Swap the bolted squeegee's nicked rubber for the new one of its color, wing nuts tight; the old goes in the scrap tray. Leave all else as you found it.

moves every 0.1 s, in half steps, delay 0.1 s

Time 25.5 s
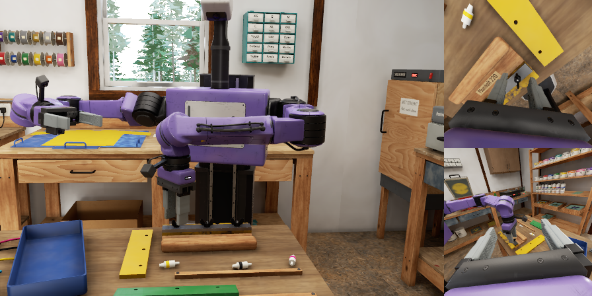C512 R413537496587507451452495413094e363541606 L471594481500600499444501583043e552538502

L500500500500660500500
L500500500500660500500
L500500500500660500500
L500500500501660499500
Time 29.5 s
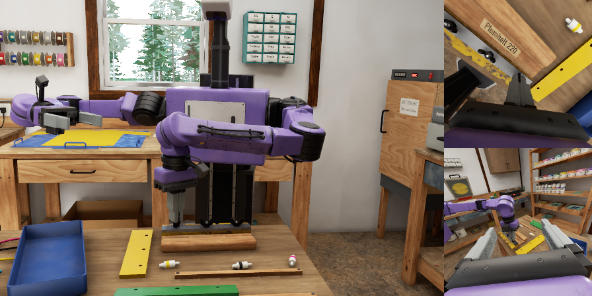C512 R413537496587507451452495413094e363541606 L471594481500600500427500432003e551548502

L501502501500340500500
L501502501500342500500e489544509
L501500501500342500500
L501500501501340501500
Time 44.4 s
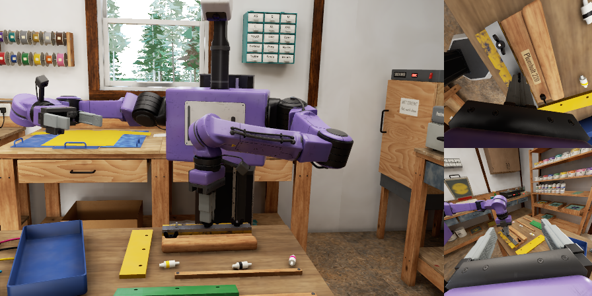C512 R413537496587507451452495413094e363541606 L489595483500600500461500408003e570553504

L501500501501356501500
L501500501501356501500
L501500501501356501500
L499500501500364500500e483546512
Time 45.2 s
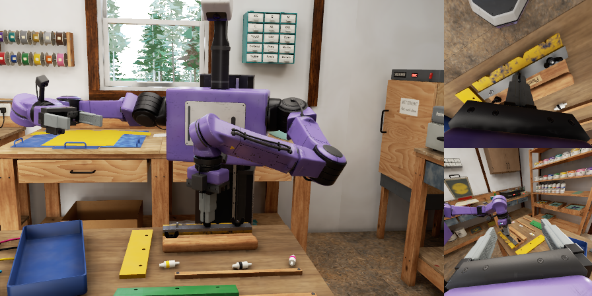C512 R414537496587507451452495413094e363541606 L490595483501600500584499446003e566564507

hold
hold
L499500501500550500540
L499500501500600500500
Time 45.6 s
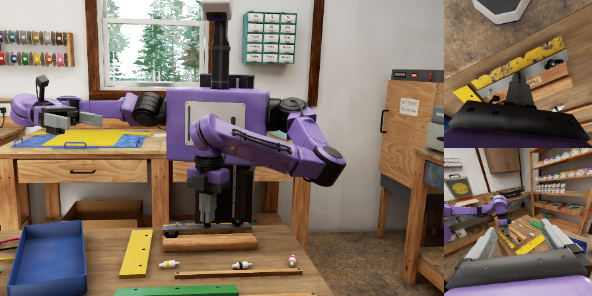C512 R414537496587507451452495413094e363541606 L490595483500600500586500449003e566564507

L500500500500640500500
L501500501500654500500
L503500500500658500500
L500498500500658500500
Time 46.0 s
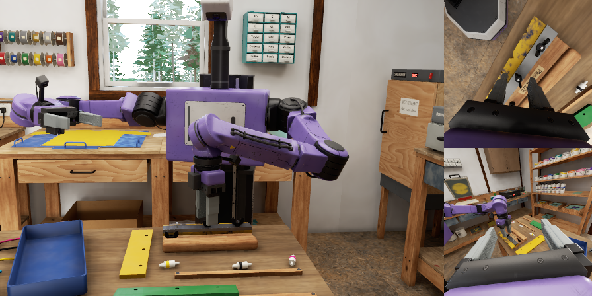C512 R413537496587507451452495413094e363541606 L490595483500600500538500408043e568559505

L500498500500660500500
L500498500501660501500
L500500500501660501500e507466496
L500500500500660500500
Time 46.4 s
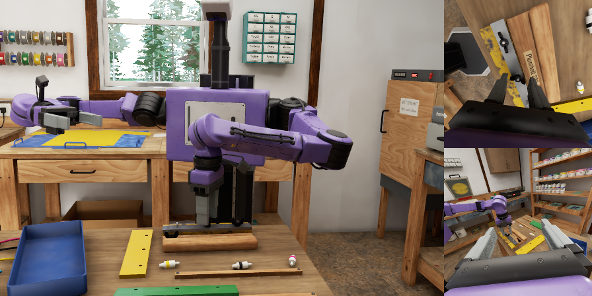C512 R413537496587507451452495413094e363541606 L490595483500600500452500413043e570552504

L500500500500660500500
L500500500500660500500
L500500500500658500500
L501500499500658500500
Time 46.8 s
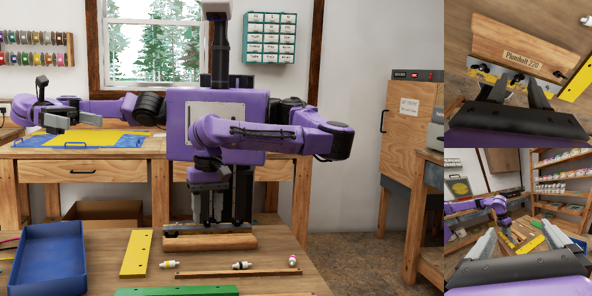C512 R414537496587507451452495413094e363541606 L489595483500600500401500484043e571546503

L501498499500660500500e506468500
L501498499500660500500
L501498501500660500500
L500500500500660500500
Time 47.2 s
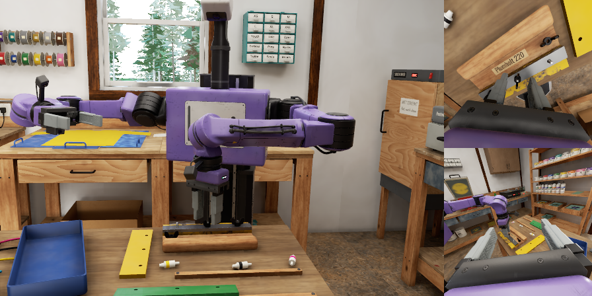C512 R414537496587507451452495413094e363541606 L490595483500600500425500567043e571540503

L500500500501660501500
L500500500500660500500e501474501
L500500500500660500500
L500500500500660500500
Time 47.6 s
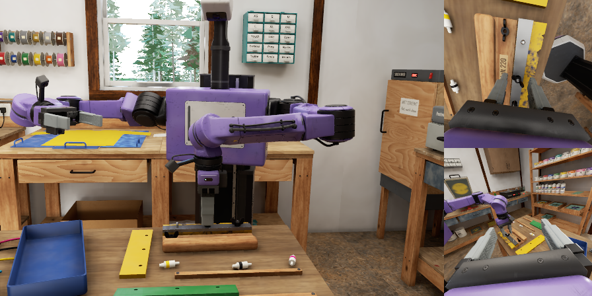C512 R413537496587507451452495413094e363541606 L490595483500600500505500600043e571535503

L500500500500660500500
L500498500500660500500
L500498500500660500500e496482502
L501500501500660500500
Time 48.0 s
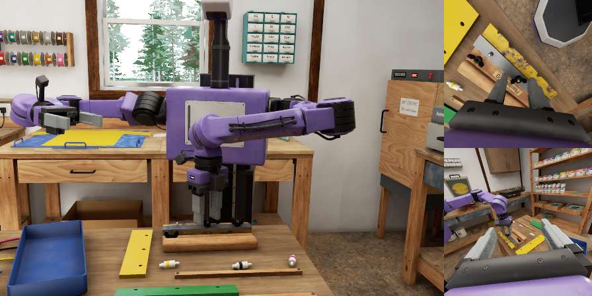C512 R413537496587507451452495413094e363541606 L490595483500600500581500558043e571530504

L501500501500660500500
L500500500500652500500
L500498500500610500500
L500500500500562500500
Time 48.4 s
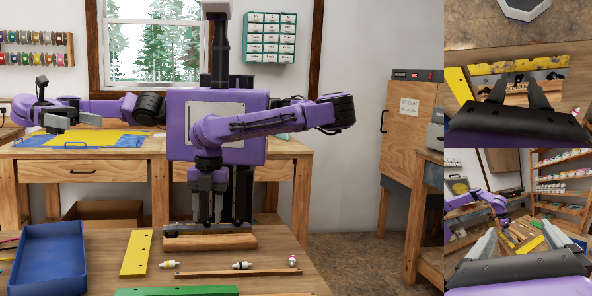C512 R414537496587507451452495413094e363541606 L490595483500600500596500473043e570527504

hold
hold
hold
hold
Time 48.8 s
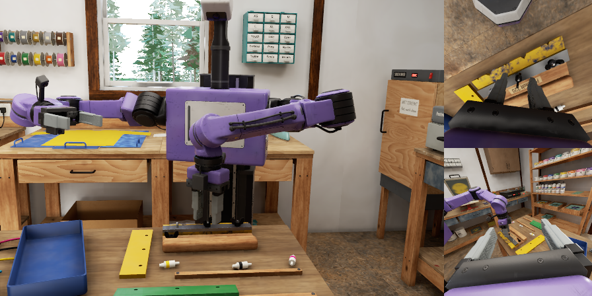C512 R414537496587507451452495413094e363541606 L490595483500600500586500448043e570526504

L500500500500492500460
L500500500500478500460
L500500500500436500477
L500502500500394500500
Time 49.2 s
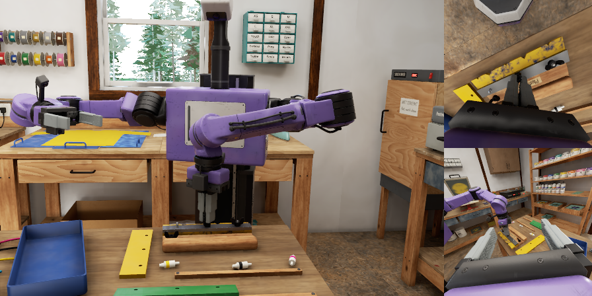C512 R414537496587507451452495413094e363541606 L490595483500600500588500452003e570526504

L500504500500362500500e503524497
L500504500500348500500
L500504500500344500500
L500504500500342500500
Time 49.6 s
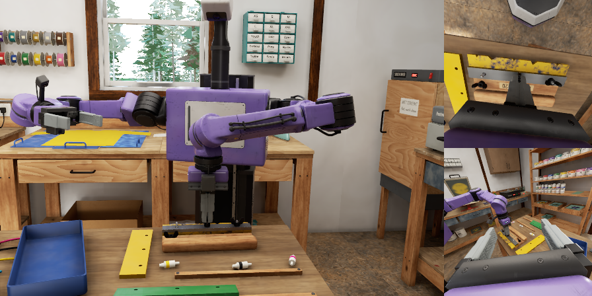C512 R414537496587507451452495413094e363541606 L490595483500600500599500516003e570529504

L500504500500342500500e503530497
L500504500500342500500
L500504500500342500500
L499504499500340500500
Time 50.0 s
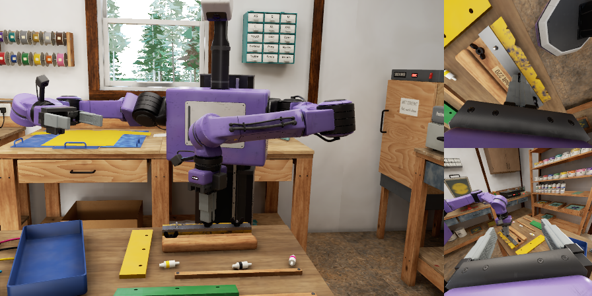C512 R414537496587507451452495413094e363541606 L490595483500600500551500586003e571533503

L499504499500340500500
L499504499500340500500e503536497
L499504499500342500500
L499504499500342500500
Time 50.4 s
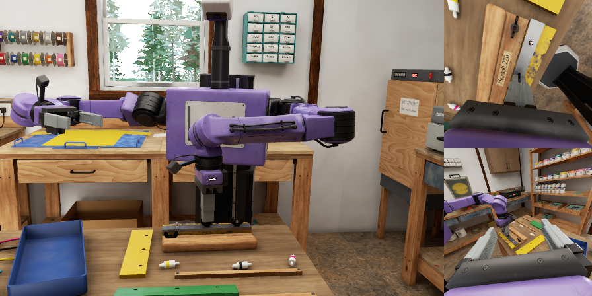C512 R414537496587507451452495413094e363541606 L490595483500600500465500594003e571537503

L499504499500342500500
L499504499500342500500
L500504497500342500500e500542503
L500504497500340500500
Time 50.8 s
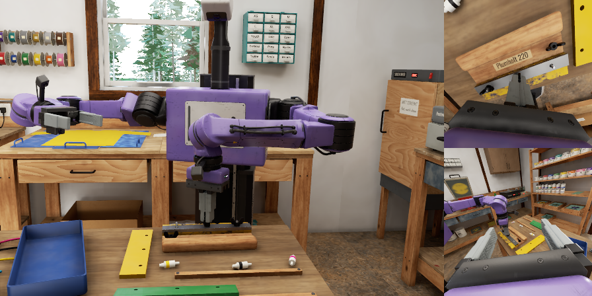C512 R414537496587507451452495413094e363541606 L490595483500600500405500532003e571542503

L500504497500340500500
L501504499500340500500
L501504499500342500500
L501504499500342500500
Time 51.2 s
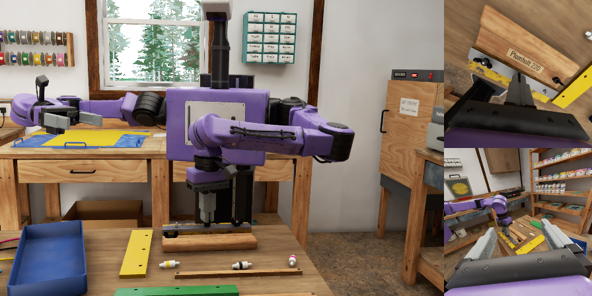C512 R413537496587507451452495413094e363541606 L490595483500600500415500447003e571548504

L501504499500342500500e490548507
L500502500500340500500
L500502500500340500500
L500500500500340500500
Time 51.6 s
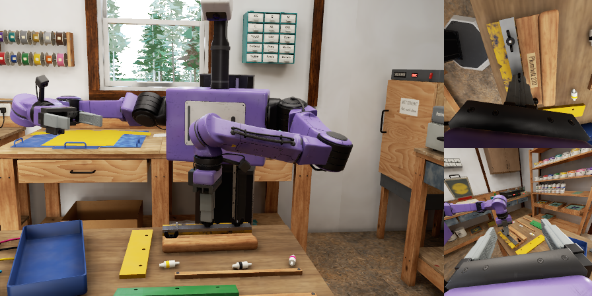C512 R413537496587507451452495413094e363541606 L490595483500600500487500401003e569555505

L500500500500342500500
L500500500500350500500
L499500501500390500500
hold
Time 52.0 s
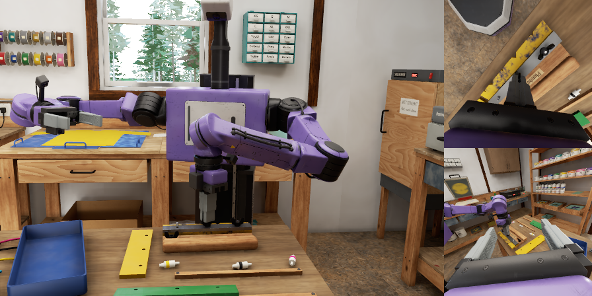C512 R414537496587507451452495413094e363541606 L490594483500600500569500427003e567562506

hold
L499500501501492501500
hold
hold
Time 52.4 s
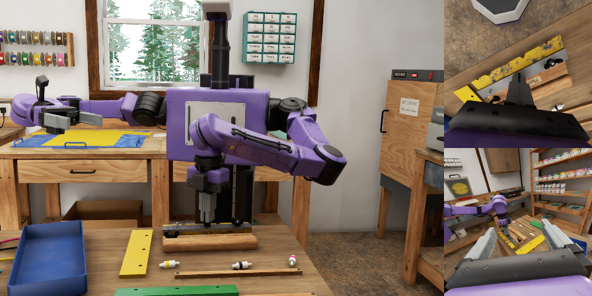C512 R414537496587507451452495413094e363541606 L490594483500600500586499448003e567563507

hold
L499500501500550500540
L499500501500600500500
L500500500500640500500
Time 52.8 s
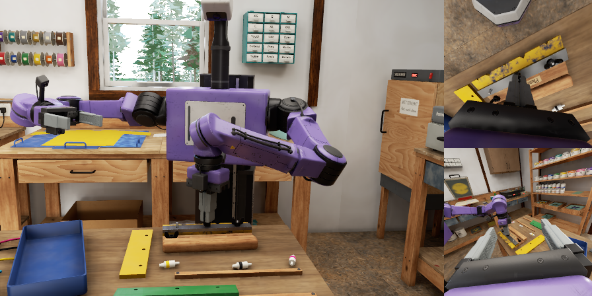C512 R414537496587507451452495413094e363541606 L490595483500600500583500444017e567563507

L501500499500654500500
L503500500500658500500e513464493
L500500500500660500500
L500500500500660500500
